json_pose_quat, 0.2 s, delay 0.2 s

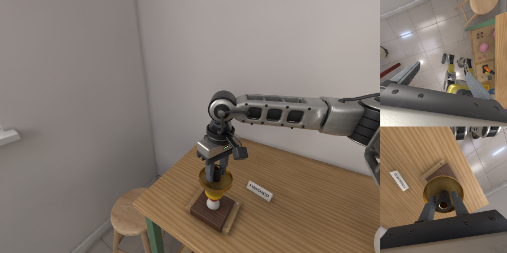R 409 -266 168, 0 0 -100, -15 99 0, 39. L 284 259 358, 0 0 -100, 0 -100 0, 110. Base. Camera 122 -40 518, 79 -39 -48, -44 -90 0
{"right": {"position": [0.409, -0.266, 0.168], "rotation": [0.001, 0.073, -0.997, 0.000], "gripper": 0.039}, "left": {"position": [0.284, 0.259, 0.358], "rotation": [0.001, 1.000, 0.001, 0.000], "gripper": 0.110}, "base": [0.000, 0.000, 0.000]}

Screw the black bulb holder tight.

{"right": {"rotation": [0.001, 0.319, -0.948, 0.000]}}
